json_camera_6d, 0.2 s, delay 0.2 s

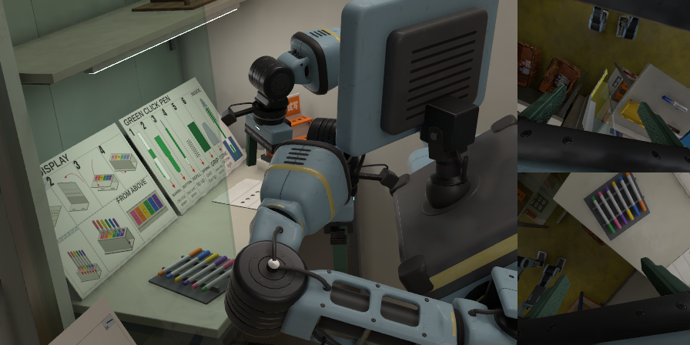R 14 0 1513, -5 88 48, -49 -44 75, 110. L 139 142 1228, 10 92 37, -12 38 -92, 110. Base. Camera 824, -10 -92 -37
{"right": {"position": [0.014, 0.000, 1.513], "rotation": [-0.871, 0.198, -0.451, -0.489, -0.442, 0.752], "gripper": 0.110}, "left": {"position": [0.139, 0.142, 1.228], "rotation": [0.988, -0.046, -0.149, -0.121, 0.381, -0.917], "gripper": 0.110}, "base": [0.000, 0.000, 0.000]}

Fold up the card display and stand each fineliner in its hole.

{"right": {"position": [-0.082, 0.082, 1.484], "rotation": [-0.616, 0.334, -0.713, -0.771, -0.441, 0.460], "gripper": 0.110}, "left": {"position": [0.139, 0.142, 1.228], "rotation": [0.988, -0.047, -0.149, -0.120, 0.382, -0.916], "gripper": 0.110}, "base": [0.000, 0.000, 0.000]}
